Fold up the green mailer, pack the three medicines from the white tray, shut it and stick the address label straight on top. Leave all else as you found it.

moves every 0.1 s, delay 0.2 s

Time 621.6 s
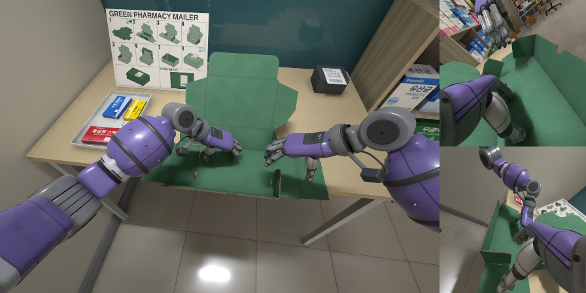C552 R545606315497600501409497541094t515492624i521601625m505601625r488602622e603576245 L502629339501600506401501490070t516497624i521411625m504413625r487411622e430583281 E507553

L497490499t499498501i500500501m500498500r500499500
L497465499t499503501i500495501m500494500r500494500
L498443501t500510500i500491500m500489500r500489500
R497500502t500502500i500497500m499497500r500498500 L494443499t500511500i500489499m500489500r500489500
R479501515501498499500t500508500i500492500m499492500r500492500 L473464501499497500500
R459501531502495497500t500512500i500489500m500488500r500489500 L452485504498494500500
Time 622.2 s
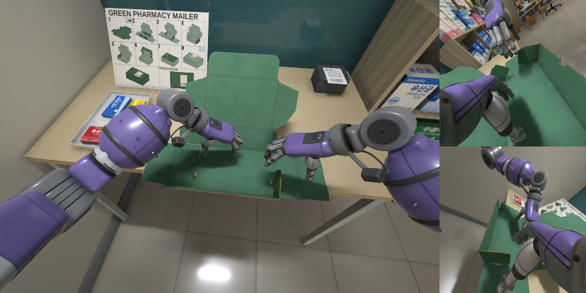C553 R545605315497600501409497541094t515492624i521601625m505601625r488602622e603576244 L501620338500600506401500490075t515498625i521408626m504408625r487407622e427580283 E507553

R447500540503493496500t500504500i500499500m501500500r500494500 L437498506497492500500
R449499537503494496500t500506500i500497500m500498500r500494500 L436499506497493499500
R469499522502496498500t500502500i500498500m500497500r500499500 L439499504497493500500
Rt500503500r500497500 L439499504498492500500
Ri500501500m500499500 L442502508498492500500
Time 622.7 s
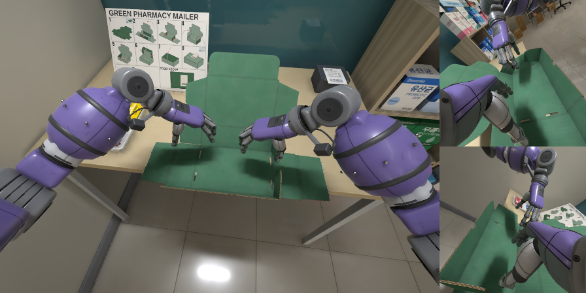C553 R526605329501600504406500533076t515502625i521593626m504594625r488592622e588578263 L478606340500600503402501481093t515507624i521399625m504399625r487398622e412574278 E507553

Rt500509500i500496500m500498500 L445508513498491500500
R500501500t500501500i500499500 L457521524499488500500
R500504501t500502500i500499500m500498500 L468530532500487501500
R501522505t500496500i500499500 L484524523500491501500
R502541509i500499500 L495510510
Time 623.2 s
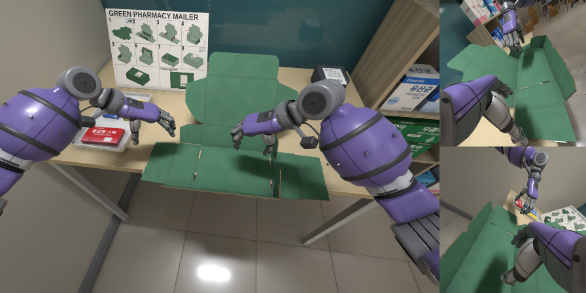C553 R523605331502600505405500532064t515509625i521589626m504589625r488589622e585578266 L449610346501600500406501465093t515507624i521399625m504399625r487398622e401570272 E507553

R501551511
R501549510
R501537506
R500525502
R500516500
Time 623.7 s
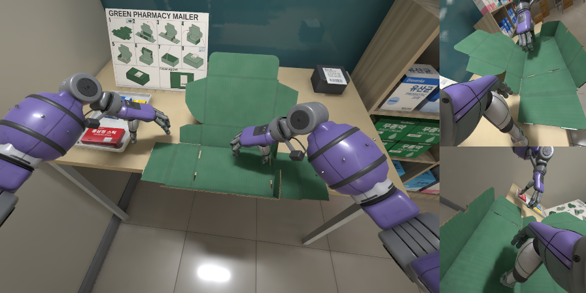C553 R523623336501600505405500532067t515506625i521588626m504588625r488589622e581582264 L444615352500600500410500457093t515507624i521399625m504399625r487398622e404571274 E507553

R500514500
R501515499t500503500i499500500m500499500
Rt500509500i500498500m500498500
Rt500510500i500497500
Rt500509500i500498500
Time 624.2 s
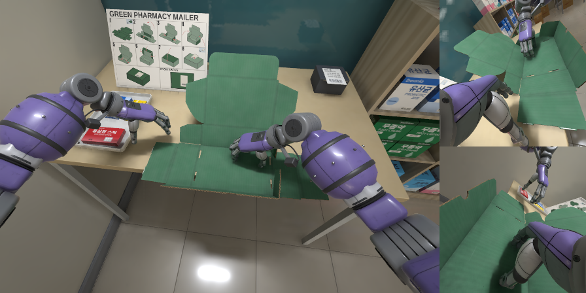C552 R523630337501600506405499532069t515503624i521586626m504588625r488589622e579584265 L445616352500600500410500457093t515507624i521399625m504399625r487398622e404571275 E507553

Rt500508500i500498500
Rt500506501i500499501m500501500
Rt500505501 L501500503
Ri499500500 L501499504
Rt500504500
hold
Ri500501500
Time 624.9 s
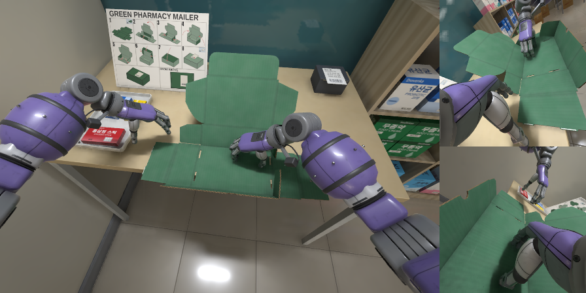C552 R523629337501600506405499532068t515503624i521586626m504587625r488589622e579584265 L445616353500600500410500457093t515507624i521399625m504399625r487398622e404571275 E507553

Rm500501500
L502504506
Rt500504501 L505512514499500502500
L508518521498500503500
L509520524498500503500
Rt500503500 L511517520499499503500
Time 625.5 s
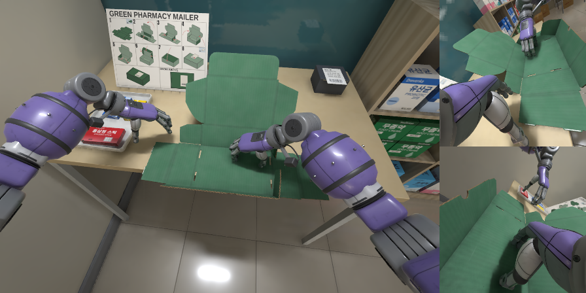C552 R523630337501600506405499532069t515503624i521587625m504587625r488589622e579584265 L446617355499600500410499457093t515507624i521399625m504399625r487398622e407571277 E507553

L516512510499499501500
L520508501498500500500
L521507498498500499500
L519504492498501499500
L514497482498503499500i503491498
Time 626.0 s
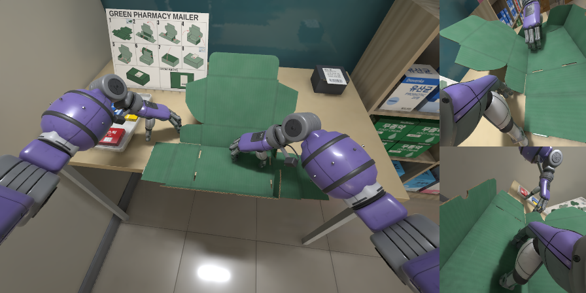C552 R523630337501600506405499532069t515503624i521586625m504587625r488589622e579584265 L452624362496600496410495456091t515507624i519403626m504399625r487398622e416572285 E507553

L510491474500506499500i505485497
L512491470502509498500i506481496m502499500
L518493472503511497500i506478495
L524496475505512497500i507476494m503500500
L527499479506512497500i507475493m503500500
